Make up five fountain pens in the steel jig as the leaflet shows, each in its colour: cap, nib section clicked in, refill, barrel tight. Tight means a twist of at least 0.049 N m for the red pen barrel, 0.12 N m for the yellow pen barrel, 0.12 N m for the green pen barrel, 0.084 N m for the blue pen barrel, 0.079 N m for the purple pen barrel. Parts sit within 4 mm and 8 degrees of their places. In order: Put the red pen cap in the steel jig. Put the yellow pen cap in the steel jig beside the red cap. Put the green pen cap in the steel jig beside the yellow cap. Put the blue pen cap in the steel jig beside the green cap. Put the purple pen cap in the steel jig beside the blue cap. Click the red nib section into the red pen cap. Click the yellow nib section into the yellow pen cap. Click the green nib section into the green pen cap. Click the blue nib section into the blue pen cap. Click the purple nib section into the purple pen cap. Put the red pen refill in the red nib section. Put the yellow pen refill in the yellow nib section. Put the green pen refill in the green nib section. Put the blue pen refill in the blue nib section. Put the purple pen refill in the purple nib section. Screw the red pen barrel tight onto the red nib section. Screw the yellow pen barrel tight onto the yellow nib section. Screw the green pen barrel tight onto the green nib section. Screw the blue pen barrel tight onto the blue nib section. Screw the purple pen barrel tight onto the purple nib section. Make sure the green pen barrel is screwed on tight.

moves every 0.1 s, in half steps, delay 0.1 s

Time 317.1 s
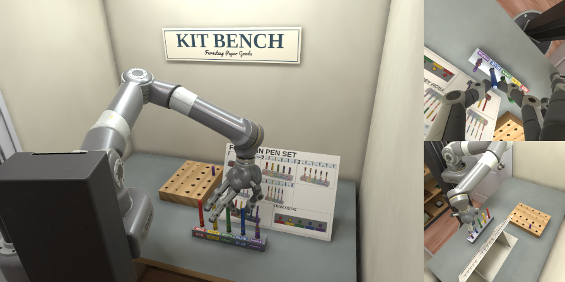C526 R514675478493600498404492472011t500482675i530617663m500516678r470617664e434575518

R500500502500480500500i500494504r500493505
R500500500500478500500t500504499i500495504m500495498r500493504
R500500498500480500500i500493504m500494498r500493504
R500500498500488500500t500505499i500492505m500493498r500492504
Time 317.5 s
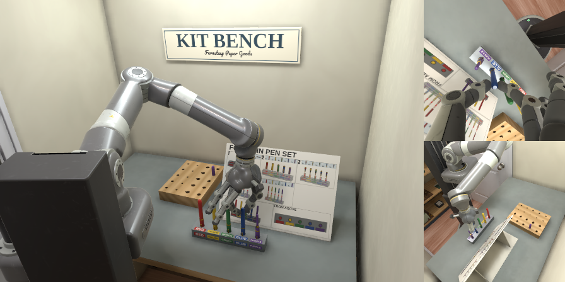C526 R515675478493600497409492460010t500482675i530610668m500515677r470609669e434574517

R500500500t500506498i500492505m500491497r500492504
Rt500505498i500492504m500493497r500493504
Rt500502499i500495502m500496499r500497502
Ri500499500m500497499r500501500
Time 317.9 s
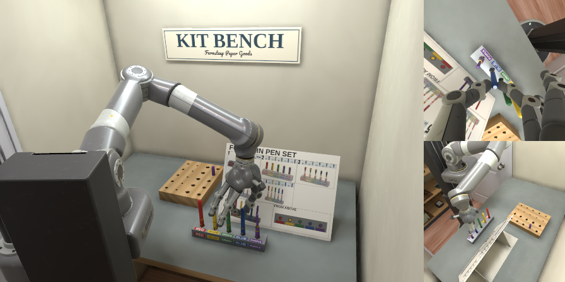C526 R514675478493600496411492455009t500483675i530601674m500515677r470599674e434573517

R500498500t500501500i500503499m500499500
Rt500499500m500501500r500501499
R500498500t500498500i500502499m500502500
R500496500t500497500m500503500
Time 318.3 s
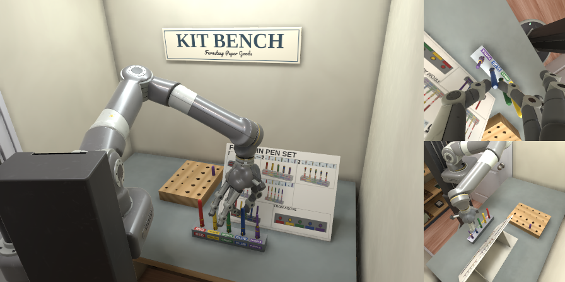C526 R514675478493600496411492455012t500482675i530601673m500517678r470600674e434573517

R500484500t500496500m500504500
R498470500500498500500t500491500i500512493m500508500r500512493
R496456500500492500500i500517489m500507500r500515491
R488448505500484500500i500517488r500515490
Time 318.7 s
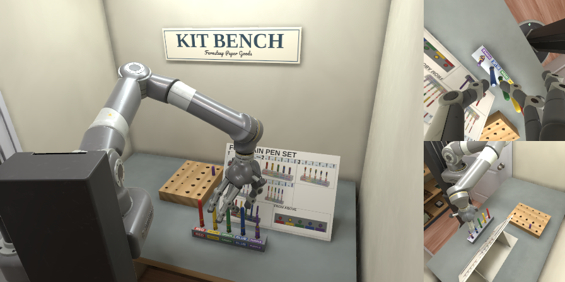C526 R514670478493600496412492454024t500476675i530608669m500523678r470606670e433570516

R461456517500468500500i500512491m500503500r500512492
R430470530498448500500i500507494r500509494
R403486542498430500500i500504497r500507495e386458478
R390498550500414500500i500502498e374454465
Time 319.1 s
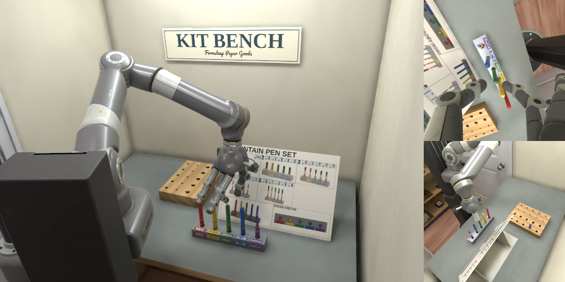C526 R503662483495600494430493429031t500472675i530623659m500527678r470622659e421560513

R396506549500408502500r500502498e386456458
R404508548498406502500e403456450
R414510548500406502500i500504496e419456445
R422510547500408502500i500505496e437458445
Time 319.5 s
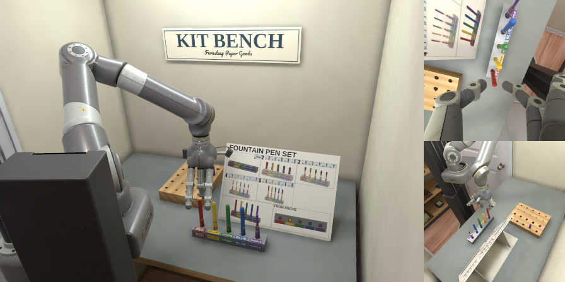C526 R481663494500600492494492400032t500472675i530621661m500527678r470624657e395550504

R430510546500408500500
R438510550500406500500i500503497
R444512549500406502500
R450510550500408502500
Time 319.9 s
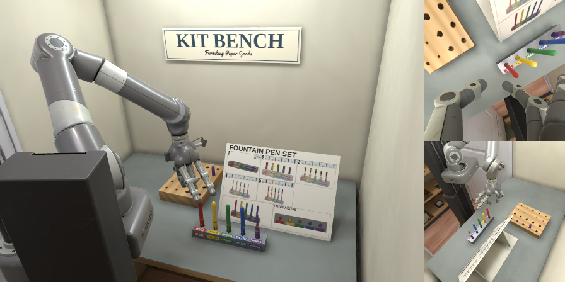C526 R466666504505600494562492422032t500472675i530625657m500527678r470624657e384541492

R458510554500408502500
R465510555500406500500
R473510557502406500500
R481508562502406502500e538478497
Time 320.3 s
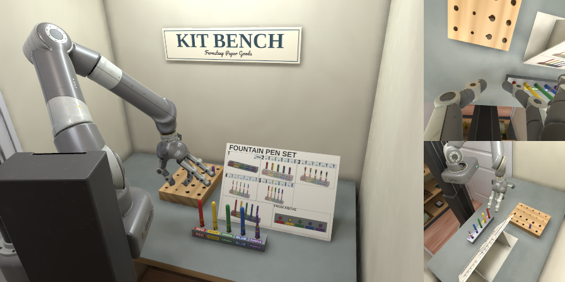C526 R458668515507600497596492475032t500472675i530625656m500527678r470624657e386533485

R494510567500408502500
R502512574500408500500
R519512583500406500500
R538512591500408502500
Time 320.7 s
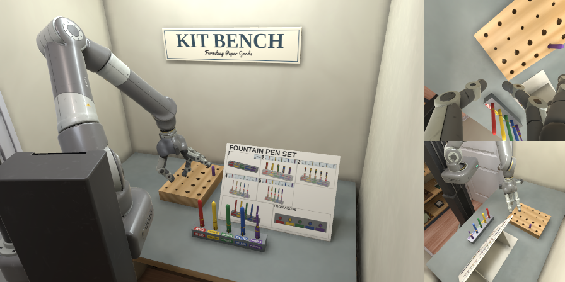C526 R456671532506600503584493553032t500472675i530625656m500527678r470624657e395531487

R559514597502418502500
R575516600502434502500e581542553
R585516597502462500500e569558558
R590518591502488500500e563566557
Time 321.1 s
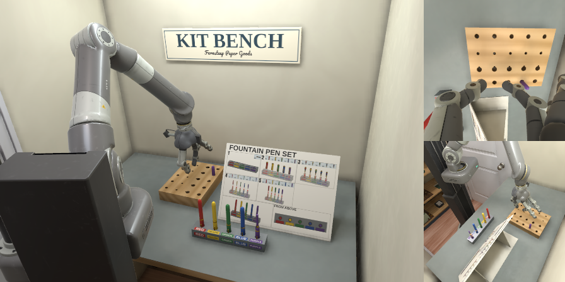C526 R469674554503600505542494591032t500472675i530625656m500527678r470624657e413537498

R587520577e558568549
R580524561
R554522540
R530520522
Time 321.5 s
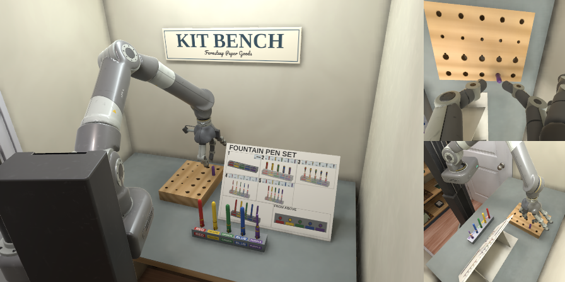C526 R487678570503600505539494592032t500472675i530625656m500527678r470625657e425552509

R513512507
hold
hold
hold
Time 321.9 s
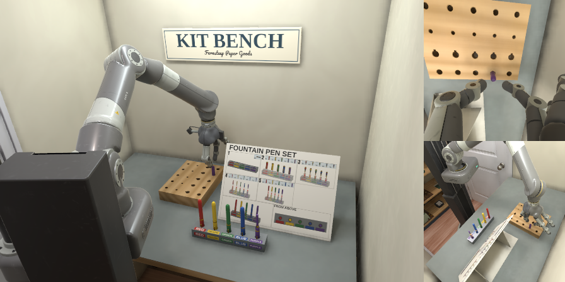C526 R489680572503600506540493591032t500472675i530625656m500527678r470624657e429556511

R500514500t500503500m500496500
R500528500t500504500m500495500
R502536500m500495500
R500536500t500504500m500495500
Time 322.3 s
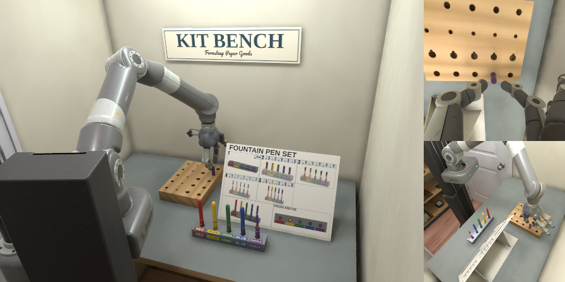C526 R489685572503600506540493591026t500474675i530625656m500523678r470625657e429557511

R500526500t500504500m500495500
R500516500m500495500
Rt500504501m500495500
Rm500495500
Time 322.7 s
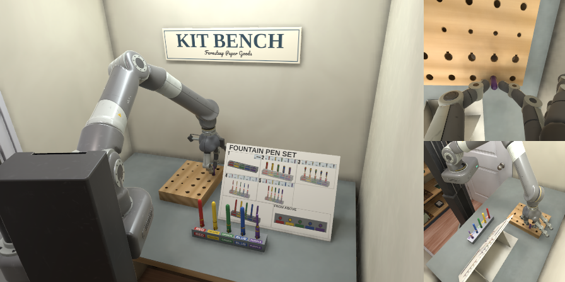C526 R489690572503600506540493591016t500478675i530625656m500518678r470624657e430561513

Rt500504500m500495500
R500500500t500501500i500499501m500499500
Rt500504498i500497502m500494497r500498502
R500498500t500507497i500493506m500488495r500493506
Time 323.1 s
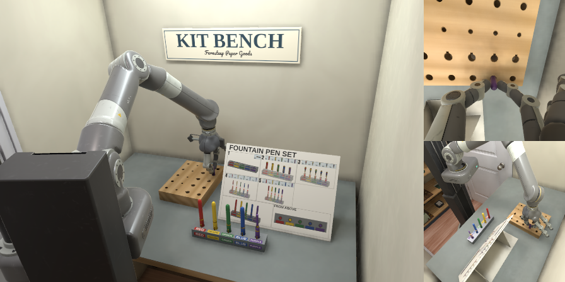C526 R489690572503600507540493591012t500480676i530625657m500515679r470624657e430561513

R500484500t500509496i500493506m500485493
R500466500i500492506m500486494r500492506
R498446496500496500500t500509497i500492506r500492506
R495428490500492500500i500492506r500492506
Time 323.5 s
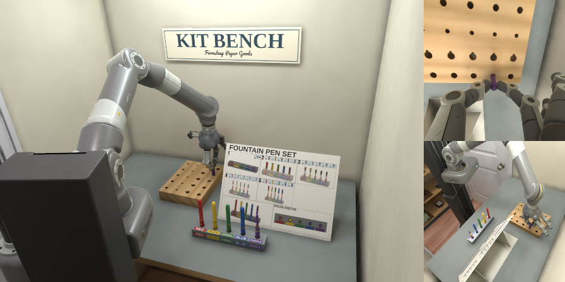C526 R489685572503600507540493591009t500481675i530616664m500514677r470616664e430558512

R481412467500488500500i500492505r500492505e477430462
R469408438498482500500i500492505r500492505e467412445
R458424411498478500500i500492505r500492505e470404430
R453446392498476500500i500492505r500492505e477406420
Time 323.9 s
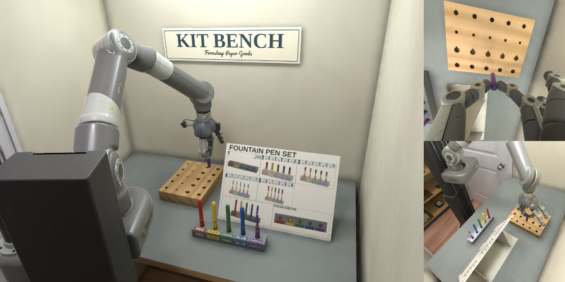C526 R484666562503600508529492595009t500481675i530606671m500514677r470606671e425543503

R457468377498474500500i500492504r500494503e487416417
R465480371496472500500e497426416
R478484365496470502500e511436415
R494486366496468502500i500497501r500497501e521444416
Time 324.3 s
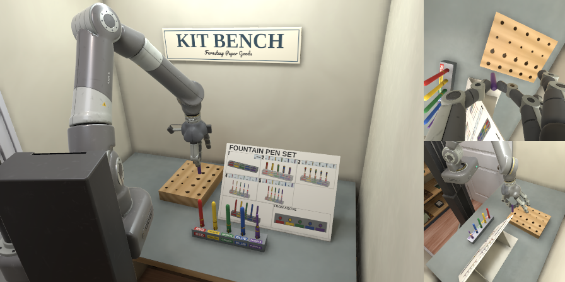C526 R475659535501600508509492599009t500481675i530597675m500514677r470599675e422523484

R515488366496464500500e531452419
R533488369498462500500r500496501e538462424
R556488377498464500500
R577488387496466500500
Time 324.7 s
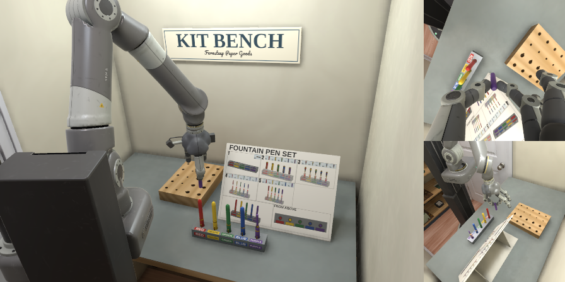C526 R480656506499600508481492598009t500481675i530595676m500514677r470595676e429512465

R592488402496468500500
R603490413498470500500
R614492422498474500500
R619494432498480500500
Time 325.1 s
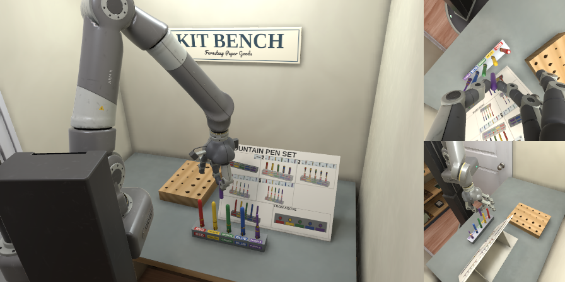C526 R500653485497600507458492591009t500481675i530595676m500514677r470594676e440510457

R612502446498484498500e564528523
R599508457498486498500e560532525
R566514474498492498500
R537518487500496498500
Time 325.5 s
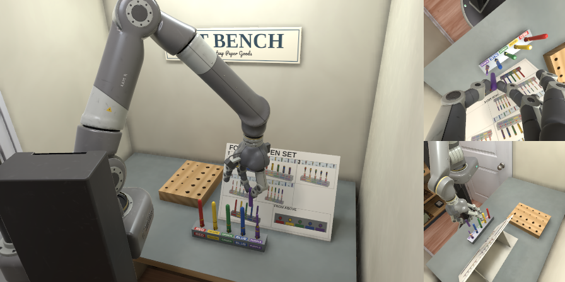C526 R524654474496600506448493585009t500481675i530595676m500514677r470594676e454516461

R514512495
hold
hold
R498510500500500498500
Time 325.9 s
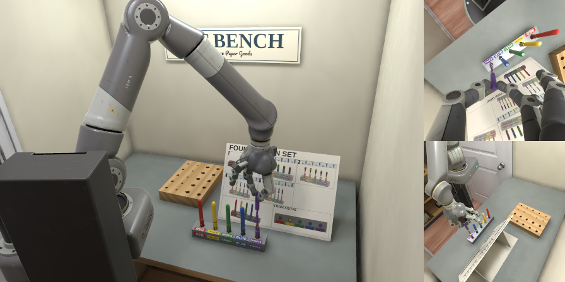C526 R526656473496600506447493584009t500481675i530595676m500514677r470594676e458518462

R498522498498500496500
R498528498
R498526500
R500530500
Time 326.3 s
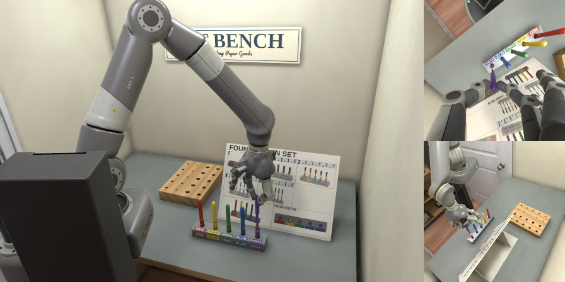C526 R526661473498600505446495584009t500481675i530595676m500514677r470594676e460520464

R500536500
R500538500
R500536500
R500530500
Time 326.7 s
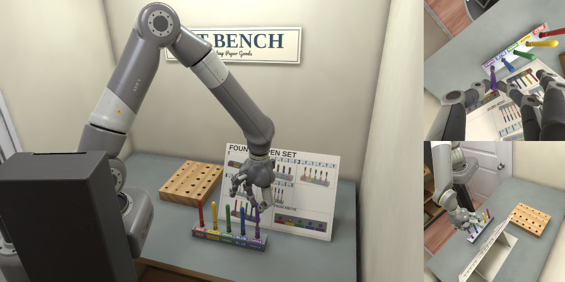C526 R526669473498600505447495584009t500481675i530595676m500514677r470594676e464523466

R500522500
R500516500
R500512500500504500500
R498506500500524500500
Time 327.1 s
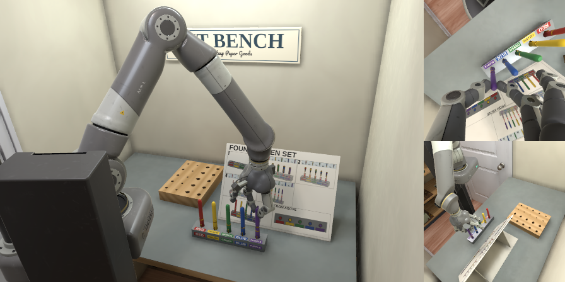C526 R526673473498600505447495585009t500481675i530595676m500514677r470594676e467526467

R498502500500550500500e488506521
R498502500500578500500
R500500500500598500500
R502500500500606500500e474516546
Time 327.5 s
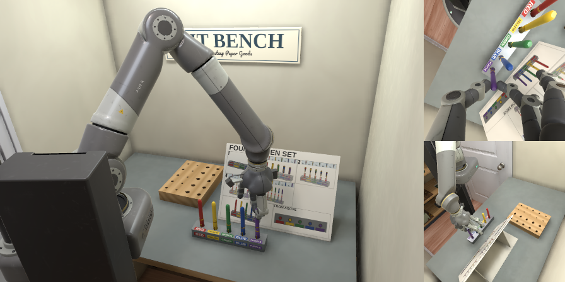C526 R526674473500600505490495599009t500481675i530595676m500514677r470594676e465527471

R500502500500608500500
R500502502500608500500
R500502500500606500500e465532559
R500502500500606500500
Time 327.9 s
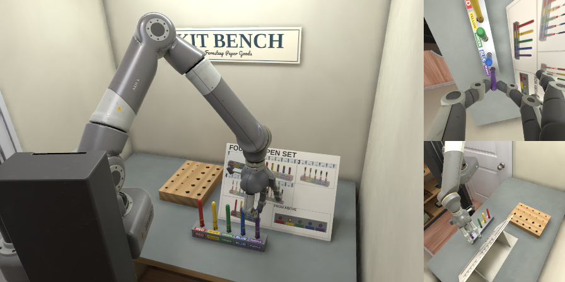C526 R527674473504600504567494574009t500481675i530595676m500514677r470594676e459531482

R500500502500606500500
R500502500500606500500
R502502500500606500500e465556563
R500500500498606500500
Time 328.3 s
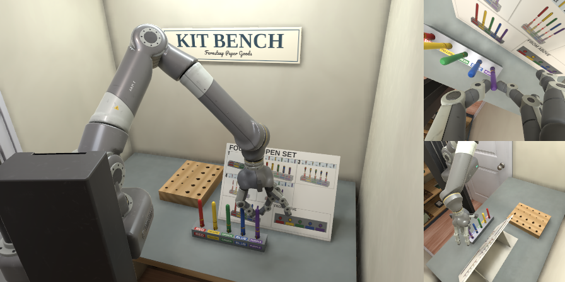C526 R527674473505600500600495501009t500481675i530595676m500514677r470594676e452540495

R500502502498606500500
R500502500500606500500
R500502498500606500500
R500502498500606500500e487566537
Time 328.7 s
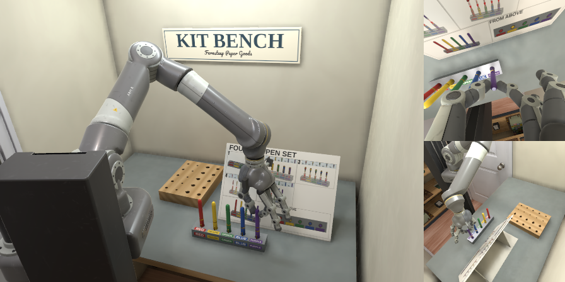C526 R527674473503600495569494428009t500481675i530595676m500514677r470594676e445553506

R500502500500606500500
R500502500500606500500
R500502498500608500500
R500502498500608500500e502558518
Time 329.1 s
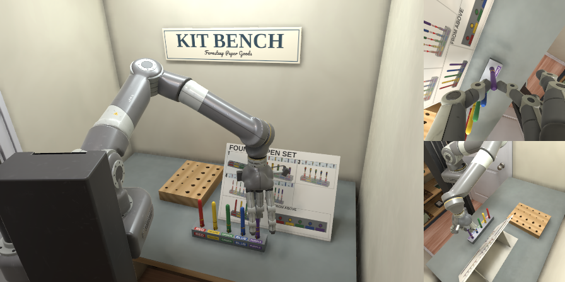C526 R527674473499600494493494400009t500481675i530595676m500514677r470594676e443567513

R500500498500606500500
R500500498500606500500
R500502498502602500500
R500502500502586500500e505544508
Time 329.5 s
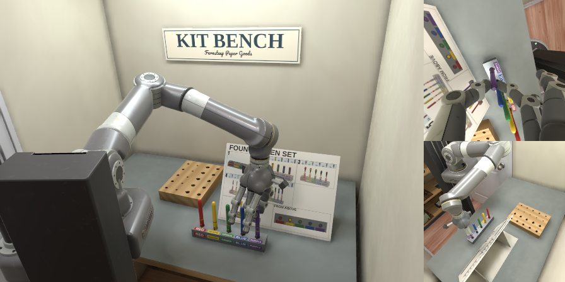C526 R526674473495600497422494437009t500481675i530595676m500514677r470594676e444579517

R498500500500564500500
R498500500500534500500
hold
hold
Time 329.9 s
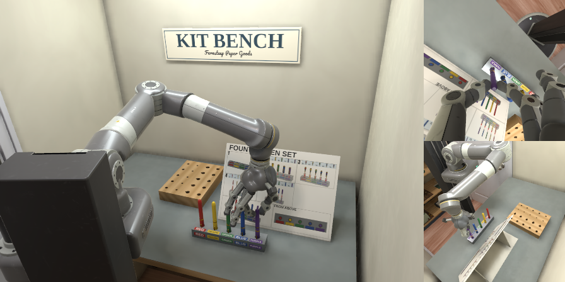C526 R526674473495600499404495473009t500481675i530595676m500514677r470594676e444587518

Rt500507497m500490496
R500498500t500502499m500497499
Rt500499500m500501500
R500496500500496500500t500498500m500502500
R500490500500476500500t500497500m500503500
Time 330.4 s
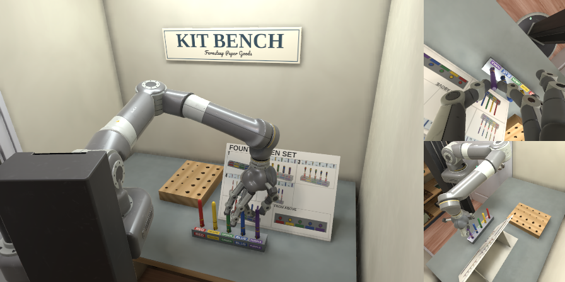C526 R526674473495600499404495472012t500480676i530595676m500515678r470594676e444586518

R500486502500450500500t500496500m500504500
R500486500498422500500t500495500i500514493m500506500r500514493
R500490500498402500500t500497500i500520489m500505500r500517491e497450488
R500496502500394500500t500498500i500520488m500504500r500520488e497448486
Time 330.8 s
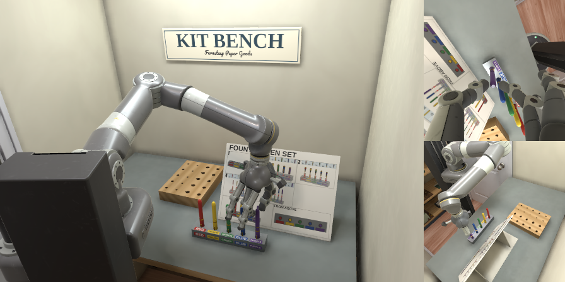C526 R526671473496600497427494432021t500476676i530602673m500521678r470601673e443579517

R500498500500394500500i500516489r500514490
R500498500500394500500i500511492r500511492
R500500500500394500500i500507494r500508494
R500500500500394500500e502444476
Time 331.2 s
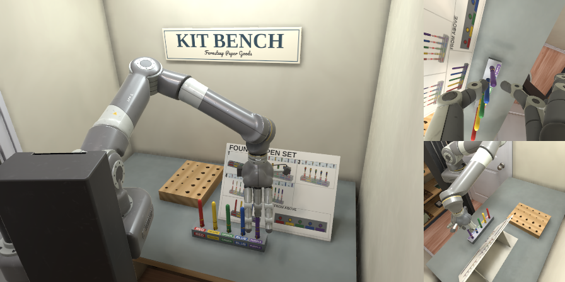C526 R527671473499600495501495400025t500475676i530623659m500523678r470620661e443566513

R498498500500394500500i500502498r500504497
R498498500500394498500
R500500500500394498500i500503497e511440463
R500500500500394500500
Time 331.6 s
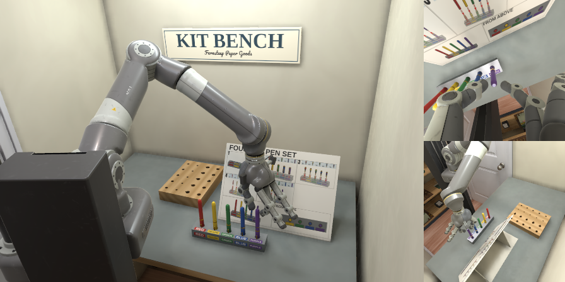C526 R527671473504600496574494433025t500475676i530622659m500523678r470625657e444552506

R500500500500394500500
R500498498500394500500
R500498498500394500500e527450445
R500498500500394500500
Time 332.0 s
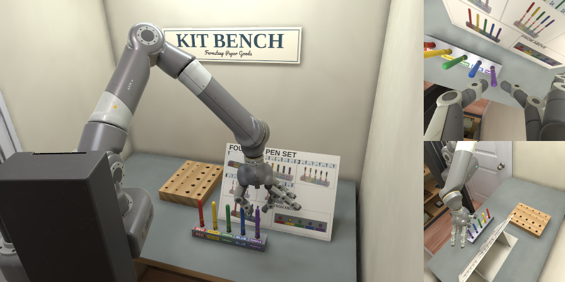C526 R527671473506600500599494509025t500475676i530622659m500523678r470625657e450539495

R500500500500394500500
R500498498500394500500i500504496
R500498498500394500500e530474447
R500500500500394500500
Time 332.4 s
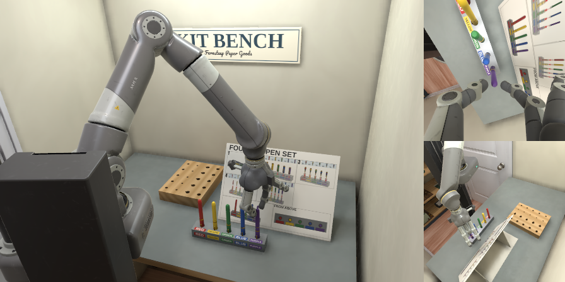C526 R527671473504600504561494579025t500475676i530622659m500523678r470625657e457530481

R500502502500394500500
R502504500500394500500
R500506498500398500500
R500508500500416500500e524498476
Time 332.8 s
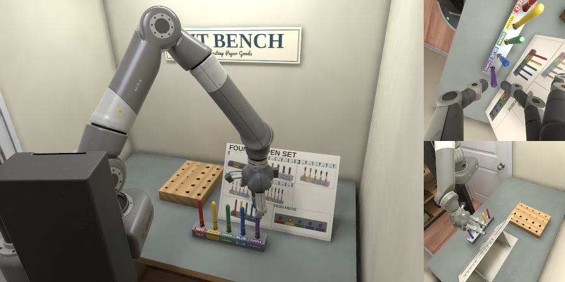C526 R527671473500600506493494600025t500475676i530622659m500523678r470625657e464526471

R500510500500438500500e519502486
R498506500500466500500e511502493
R498502500
hold
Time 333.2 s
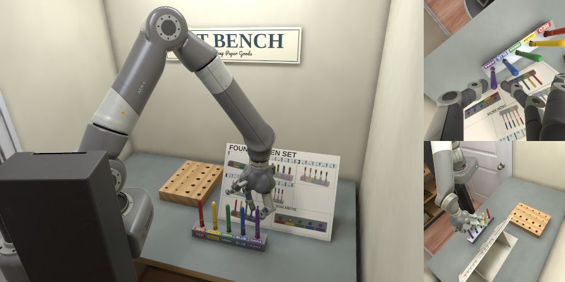C526 R527673473498600505446495584025t500475676i530622659m500523678r470625657e468526467

hold
R502502500t500504500i500503498m500496500
R502504500t500505500m500495500
hold
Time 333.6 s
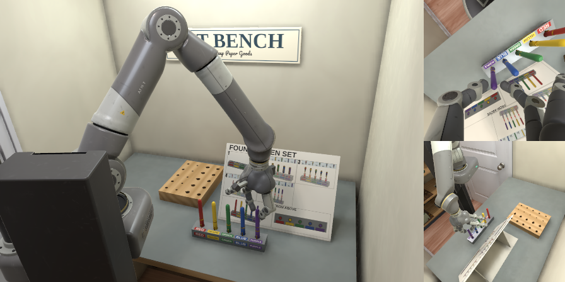C526 R527673473498600505446495584022t500476676i530623658m500522678r470625657e468526467

Rt500505500m500495500
Rt500504500m500495500
R498500500500504500500t500504500m500495500
R500500500500524500500t500501500m500499500
